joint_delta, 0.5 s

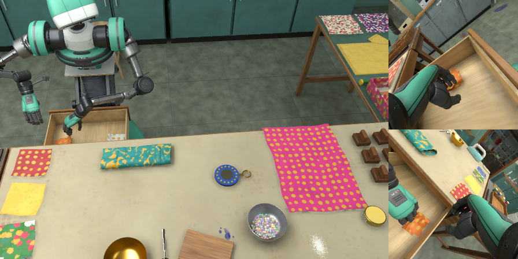R joints 39 65 -27 134 56 -79 38, 446 -204 943, 0 0 -100, 97 26 0, 32, tips 15 23 124, 21 70 126, 4 71 125, -13 72 122, -28 73 109. L joints 47 24 -63 105 58 -66 -20, 384 -76 776, -1 1 -100, -10 99 1, 30, tips 15 -24 124, 21 -69 126, 4 -69 125, -12 -70 122, -27 -72 109. Torso joints 224. Base. Camera 1759 421 2270, -66 8 -75, 10 99 1

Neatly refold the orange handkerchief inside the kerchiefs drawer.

R500500500500500500500501t500500500i500500500m500500500r500500500l500500500 L513448477443524504438500t500500500i500500500m500500500r500500500l500500500 B500500500
